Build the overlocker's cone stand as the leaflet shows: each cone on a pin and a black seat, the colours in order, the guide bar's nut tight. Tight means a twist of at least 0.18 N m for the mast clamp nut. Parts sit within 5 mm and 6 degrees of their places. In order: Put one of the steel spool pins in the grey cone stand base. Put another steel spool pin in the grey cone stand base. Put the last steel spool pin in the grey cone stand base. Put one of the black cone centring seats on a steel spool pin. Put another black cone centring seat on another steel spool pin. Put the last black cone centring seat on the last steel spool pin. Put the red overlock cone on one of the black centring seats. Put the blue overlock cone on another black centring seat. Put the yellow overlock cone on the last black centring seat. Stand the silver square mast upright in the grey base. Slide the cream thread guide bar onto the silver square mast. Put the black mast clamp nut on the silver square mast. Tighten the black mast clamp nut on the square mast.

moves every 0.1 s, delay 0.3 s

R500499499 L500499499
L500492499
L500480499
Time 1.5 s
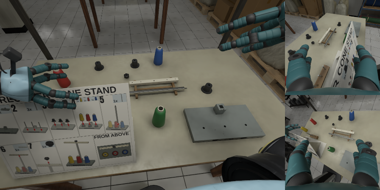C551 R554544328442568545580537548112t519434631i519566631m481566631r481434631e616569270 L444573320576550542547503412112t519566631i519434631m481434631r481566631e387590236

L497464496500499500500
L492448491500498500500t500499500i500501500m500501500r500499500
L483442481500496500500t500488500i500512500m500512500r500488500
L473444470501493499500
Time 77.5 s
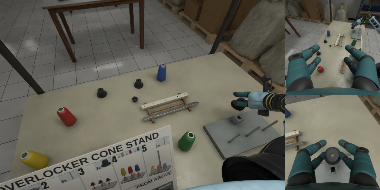C551 R606615337498573568600500504029t519478631i519522631m481523631r481477631e587604231 L424541300568549555561503421062t519539631i519461631m481461631r481539631e377576227

R506506482
R503509492
hold
R501502498r500504500
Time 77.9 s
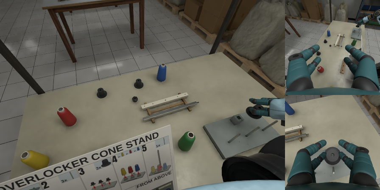C551 R610609325498573568600500504029t519478631i519522631m481523631r481477631e584603224 L424541300568549555561503421062t519539631i519461631m481461631r481539631e377576227

hold
Rr500505500
Rm500495498
Rr500505499
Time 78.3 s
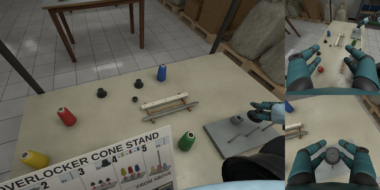C551 R610611323497573568600500504029t519478631i519522631m481523631r481477631e583603223 L424541300568549555561503421062t519539631i519461631m481461631r481539631e377576227

hold
Rm500495499
hold
R500500494
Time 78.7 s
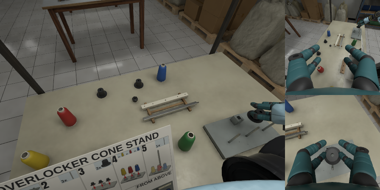C551 R610611323497573568600500504029t519478631i519522631m481523631r481477632e583603223 L424541300568549555561503421062t519539631i519461631m481461631r481539631e377576227

R501500486r500506498
R501501477499500501500m500494499
R501502471
R501504473
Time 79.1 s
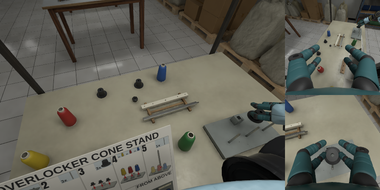C551 R610611322498573568600500504029t519478631i519522631m481523631r481477632e582603222 L424541300568549555561503421062t519539631i519461631m481461631r481539631e377576227

R501508481
R501509489
hold
hold
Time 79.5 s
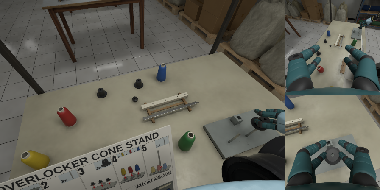C551 R610612314497574568600501504029t519478631i519522631m481523631r481477631e576602217 L424541300568549555561503421062t519539631i519461631m481461631r481539631e377576227

hold
hold
R500509499m500493498
R500518500
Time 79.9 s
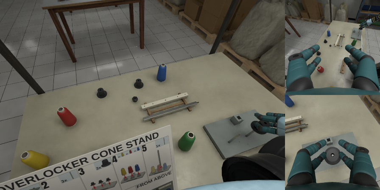C551 R611614313497574567600501504029t519478631i519522631m481523631r481477631e575602216 L424541300568549555561503421062t519539631i519461631m481461631r481539631e377576227

R500529500
R500535500
R500539499
R500539499
R500534499r500506498
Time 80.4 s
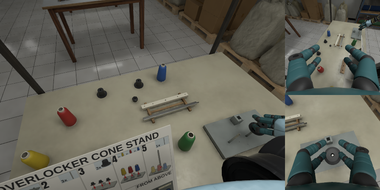C551 R611620313497574567600501504029t519478631i519522631m481523631r481477631e572603215 L424541300568549555561503421062t519539631i519461631m481461631r481539631e377576227

R500527499t500494500i500506500m500500499r500500499
R500517499t500491500i500509500m500504499r500496499
Rm500505499r500494499
Rm500505500r500494499
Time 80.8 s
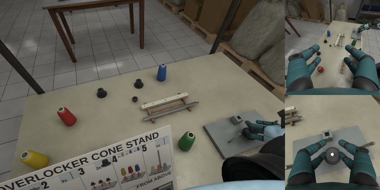C551 R611632313497574568600501504029t519477631i519523631m481523631r481477631e567605216 L424541300568549555561503421062t519539631i519461631m481461631r481539631e377576227

Rm500505501r500495501
Rm500504501r500497501
hold
hold
